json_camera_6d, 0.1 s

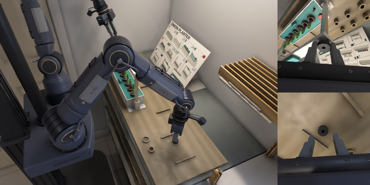R 171 190 934, -1 73 69, -36 64 -68, 42. L -143 -339 1176, 38 77 51, 40 -63 66, 29. Base. Camera 854, 0 -73 -69
{"right": {"position": [0.171, 0.190, 0.934], "rotation": [0.934, 0.253, -0.253, -0.358, 0.640, -0.680], "gripper": 0.042}, "left": {"position": [-0.143, -0.339, 1.176], "rotation": [-0.836, 0.044, 0.547, 0.400, -0.635, 0.661], "gripper": 0.029}, "base": [0.000, 0.000, 0.000]}

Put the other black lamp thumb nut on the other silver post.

{"right": {"position": [0.172, 0.199, 0.942], "rotation": [0.934, 0.250, -0.256, -0.358, 0.642, -0.679], "gripper": 0.042}, "left": {"position": [-0.143, -0.338, 1.177], "rotation": [-0.836, 0.043, 0.548, 0.400, -0.634, 0.662], "gripper": 0.000}, "base": [0.000, 0.000, 0.000]}
